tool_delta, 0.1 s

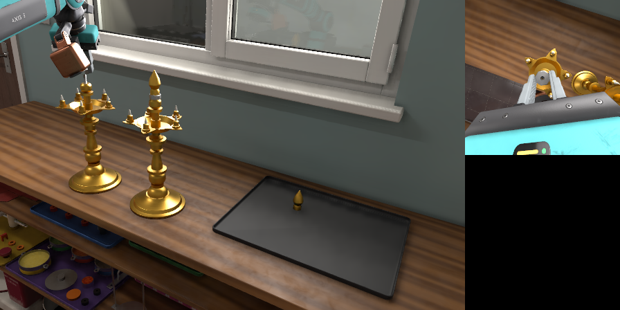R -400 258 1077, -1 92 40, 100 0 4, 27. Base. Camera 622, 2 42 91, 100 -6 0

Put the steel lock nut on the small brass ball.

R498500505500500500473 B500500500
